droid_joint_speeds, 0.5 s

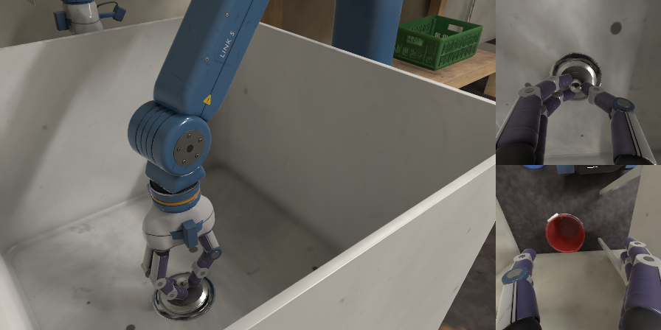R joints 126 -15 95 16 -30 -91, 550 -145 174, 0 -1 -100, 1 100 -1, 126, tips 0 -75 146, 12 74 147, -12 74 147. L joints 94 8 57 -1 -37 -15, 620 302 28, -1 0 -100, -99 13 1, 9, tips 0 12 145, 12 -17 146, -12 -11 145. Torso joints 602. Camera 818 691 502, -52 -66 -54, -79 62 1

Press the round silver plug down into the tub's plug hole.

[-0.01, 0.00, -0.01, -0.01, -0.01, 0.01, 0.00, 0.000, 0.000, 0.000, 0.000, 0.000, 0.000, 0.000, 0.000, 0.000, -0.05, 0.01, -0.01, 0.02, 0.04, -0.02, 1.00, 0.000, 0.000, 0.000, 0.000, 0.000, 0.000, 0.000, 0.000, 0.000, -0.001]
